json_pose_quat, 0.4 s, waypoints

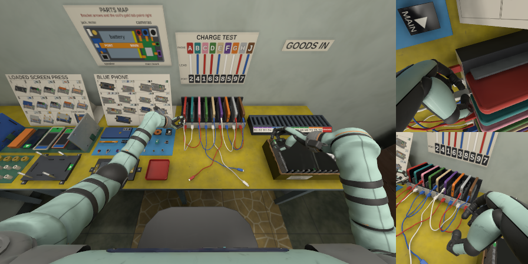R 376 -287 1017, 1 57 -82, 100 -3 0, 14, tips 14 21 91, 14 58 92, 5 37 62. L 621 70 888, 56 -83 -4, 8 1 100, 2, tips 13 -28 91, 15 -48 92, 6 -38 53. Base. Head 0 49. Camera 95 -1 1442, 62 0 -79, 0 -100 0
{"right": {"position": [0.376, -0.287, 1.017], "rotation": [0.210, -0.684, -0.664, -0.215], "gripper": 0.014, "thumb": [0.014, 0.021, 0.091], "index": [0.014, 0.058, 0.092], "middle": [0.005, 0.037, 0.062]}, "left": {"position": [0.621, 0.070, 0.888], "rotation": [0.669, 0.681, 0.237, 0.180], "gripper": 0.002, "thumb": [0.013, -0.028, 0.091], "index": [0.015, -0.048, 0.092], "middle": [0.006, -0.038, 0.053]}, "base": [0.000, 0.000, 0.000], "head": [-0.003, 0.850]}

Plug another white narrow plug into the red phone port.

{"right": {"position": [0.378, -0.287, 1.016], "rotation": [0.211, -0.685, -0.664, -0.214], "middle": [0.006, 0.037, 0.062]}, "left": {"position": [0.622, 0.070, 0.886], "rotation": [0.669, 0.681, 0.237, 0.179], "gripper": 0.004, "thumb": [0.013, -0.026, 0.091], "index": [0.015, -0.050, 0.092]}}
